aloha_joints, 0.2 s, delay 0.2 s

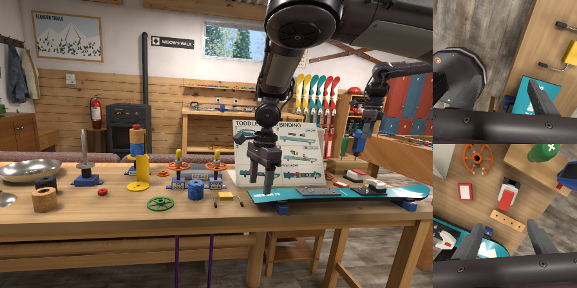R joints 120 51 -126 88 -79 19 -71, 521 -343 229, -1 1 -100, 24 -97 -1, 64. L joints 110 61 -126 105 -69 4 -145, 449 325 125, 0 0 -100, 99 -13 0, 68. Torso joints 783. Base. Camera -4 725 385, 85 -46 -24, -46 -88 6
[1.921, 1.066, -2.204, 1.840, -1.213, 0.075, -2.537, 0.62, 2.095, 0.890, -2.191, 1.539, -1.380, 0.337, -1.237, 0.59, 0.783, 0.000, 0.000, 0.000]

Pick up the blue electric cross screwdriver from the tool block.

[1.921, 1.066, -2.204, 1.840, -1.213, 0.075, -2.537, 0.62, 2.080, 0.748, -2.306, 1.102, -1.404, 0.500, -1.221, 0.59, 0.783, 0.000, 0.000, 0.000]
